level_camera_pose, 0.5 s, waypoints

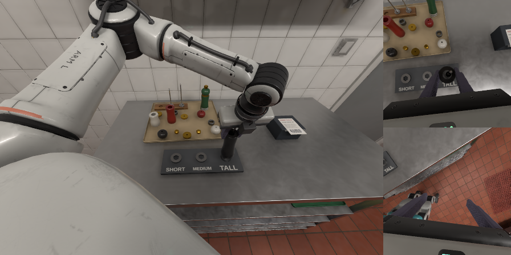R 475 180 -24, 0 100 0, 81 0 -59, 128. L 144 342 329, 3 91 40, 100 -7 6, 46. Base. Head 36 43. Camera 505, 0 68 73, 100 0 0
R619545244500600500581500441128 L536586332503591540600493506046 B500500500 E500500

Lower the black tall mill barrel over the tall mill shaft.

L536586334504592540600493506036 B500500499
